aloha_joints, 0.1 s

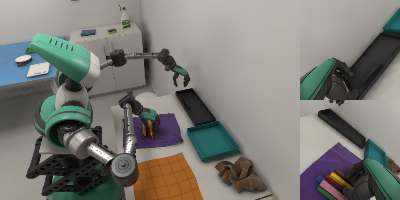R joints 99 54 -74 139 54 -97 83, 468 -113 46, -1 0 -100, 100 -7 -1, 24, tips 15 27 124, 21 66 126, 4 67 125, -12 67 121, -28 68 109. L joints 115 30 -80 75 72 -70 31, 719 93 119, 0 0 -100, -96 27 0, 36, tips 15 -21 124, 21 -72 125, 4 -72 125, -13 -73 122, -28 -75 110. Torso joints 87. Base. Camera 333 -831 802, 15 77 -63, 97 -24 -5
[2.006, 0.527, -1.398, 1.315, 1.254, -1.226, 0.540, 0.37, 0.015, -0.021, 0.124, 0.021, -0.072, 0.125, 0.004, -0.072, 0.125, -0.013, -0.073, 0.122, -0.028, -0.075, 0.110, 1.736, 0.937, -1.298, 2.428, 0.934, -1.690, 1.452, 0.25, 0.015, 0.027, 0.124, 0.021, 0.066, 0.126, 0.004, 0.067, 0.125, -0.012, 0.067, 0.121, -0.028, 0.068, 0.109, 0.087, 0.000, 0.000, 0.000]

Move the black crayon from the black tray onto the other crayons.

[2.006, 0.527, -1.398, 1.316, 1.253, -1.226, 0.541, 0.37, 0.015, -0.021, 0.124, 0.021, -0.072, 0.125, 0.004, -0.072, 0.125, -0.013, -0.073, 0.122, -0.028, -0.075, 0.110, 1.749, 0.965, -1.266, 2.427, 0.968, -1.666, 1.394, 0.31, 0.015, 0.024, 0.124, 0.021, 0.070, 0.125, 0.004, 0.070, 0.125, -0.012, 0.071, 0.121, -0.028, 0.072, 0.109, 0.087, 0.000, 0.000, 0.000]
